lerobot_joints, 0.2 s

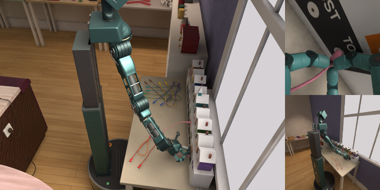R joints 58 28 40 42 -82 -14, 466 -331 51, 75 -15 -64, 15 -91 38, 9, tips 0 -14 136, 9 5 134, -11 7 135. Torso joints 775. Base. Camera 105 -1119 1309, 7 74 -67, 100 -8 2
{"j1.pos": 58.3, "j2.pos": 28.4, "j3.pos": 40.0, "j4.pos": 41.5, "j5.pos": -82.4, "j6.pos": -13.5, "grip.pos": 6, "thumb_x.pos": 0.0, "thumb_y.pos": -14.0, "thumb_z.pos": 136.0, "index_x.pos": 9.4, "index_y.pos": 5.4, "index_z.pos": 134.3, "middle_x.pos": -11.4, "middle_y.pos": 6.6, "middle_z.pos": 135.4, "t1.pos": 774.9, "forward.pos": 0.0, "left.pos": 0.0, "turn_left.pos": 0.0}

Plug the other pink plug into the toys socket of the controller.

{"j1.pos": 58.8, "j2.pos": 26.1, "j3.pos": 46.1, "j4.pos": 41.1, "j5.pos": -85.6, "j6.pos": -11.2, "grip.pos": 16, "thumb_x.pos": 0.0, "thumb_y.pos": -20.0, "thumb_z.pos": 136.6, "index_x.pos": 15.6, "index_y.pos": 9.4, "index_z.pos": 136.3, "middle_x.pos": -17.4, "middle_y.pos": 10.2, "middle_z.pos": 136.3, "t1.pos": 774.9, "forward.pos": 0.1, "left.pos": 0.0, "turn_left.pos": 0.0}
